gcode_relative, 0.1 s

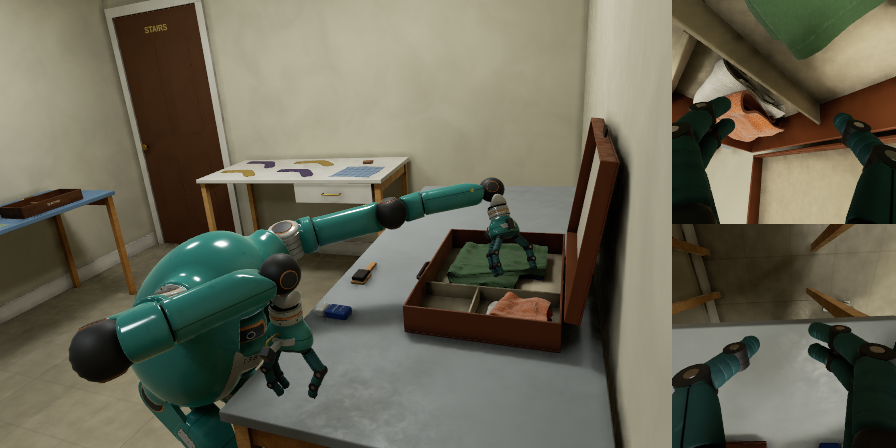R 431 -254 930, 0 -1 -100, -100 -8 0, 47, tips 0 -33 145, 12 31 147, -12 32 147. L 717 447 904, 36 -41 -84, 68 73 -7, 99, tips 0 58 146, 12 -58 147, -12 -57 147. Base. Camera 916 -888 1506, -47 82 -31, 88 46 -10

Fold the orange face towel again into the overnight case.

T1 G91 G1 X0.0 Y0.0 Z0.0 A0.0 B0.0 C0.0 S47.4
T2 G91 G1 X0.0 Y-2.0 Z-0.3 A-1.9 B1.6 C2.9 S98.9
